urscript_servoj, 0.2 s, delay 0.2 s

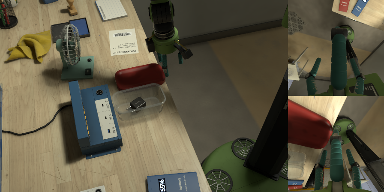R joints -16 112 -59 124 -107 18 -74, 140 -436 950, -10 10 -99, -96 -26 7, 69. L joints 110 12 -89 79 -72 98 -111, 477 -1 1290, 0 0 -100, 0 -100 0, 102. Torso joints 909. Camera 887 -85 1761, -55 -34 -76, -50 87 -2
servoj([-0.2744, 1.9477, -1.0335, 2.1637, -1.8711, 0.3228, -1.2868]) # right
rq_move(82) # right
servoj([1.9146, 0.2018, -1.5506, 1.3810, -1.2544, 1.7181, -1.9344]) # left
rq_move(0) # left
set_torso([0.909])

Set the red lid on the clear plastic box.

servoj([-0.2881, 1.8487, -1.0028, 2.0868, -1.8941, 0.3640, -1.2961]) # right
servoj([1.9145, 0.2034, -1.5504, 1.3822, -1.2543, 1.7181, -1.9346]) # left
